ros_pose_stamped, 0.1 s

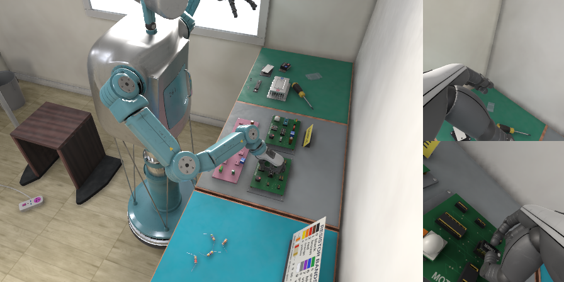R 547 -63 12, 4 0 -100, 100 -2 4, 4, tips 17 33 107, 19 59 108, 6 45 62. L 263 478 398, 73 -38 -57, -49 -87 -5, 96, tips 15 12 123, 21 -106 124, 4 -106 125. Base. Camera 594 -904 1020, -23 66 -72, 94 33 0
right_pose: {position: {x: 0.5473, y: -0.0631, z: 0.0119}, orientation: {x: 0.715, y: 0.699, z: 0.014, w: 0.011}}
right_gripper: {position: 0.0041}
right_thumb: {thumb_x: 0.0167, thumb_y: 0.0328, thumb_z: 0.1066}
right_index: {index_x: 0.0192, index_y: 0.0591, index_z: 0.1084}
right_middle: {middle_x: 0.0063, middle_y: 0.0449, middle_z: 0.0624}
left_pose: {position: {x: 0.2630, y: 0.4781, z: 0.3976}, orientation: {x: 0.854, y: -0.235, z: 0.455, w: 0.095}}
left_gripper: {position: 0.0960}
left_thumb: {thumb_x: 0.0151, thumb_y: 0.0119, thumb_z: 0.1231}
left_index: {index_x: 0.0212, index_y: -0.1056, index_z: 0.1243}
left_middle: {middle_x: 0.0041, middle_y: -0.1062, middle_z: 0.1253}
base: {forward: 0.0000, left: 0.0000, turn_left: 0.000}

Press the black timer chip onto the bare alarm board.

right_pose: {position: {x: 0.5463, y: -0.0635, z: 0.0069}, orientation: {x: 0.714, y: 0.700, z: 0.014, w: 0.011}}
right_gripper: {position: 0.0000}
right_thumb: {thumb_x: 0.0169, thumb_y: 0.0375, thumb_z: 0.1036}
right_index: {index_x: 0.0202, index_y: 0.0511, index_z: 0.1041}
right_middle: {middle_x: 0.0062, middle_y: 0.0449, middle_z: 0.0623}
left_pose: {position: {x: 0.2627, y: 0.4780, z: 0.3978}, orientation: {x: 0.854, y: -0.235, z: 0.455, w: 0.095}}
base: {forward: -0.0001, left: -0.0003, turn_left: 0.000}
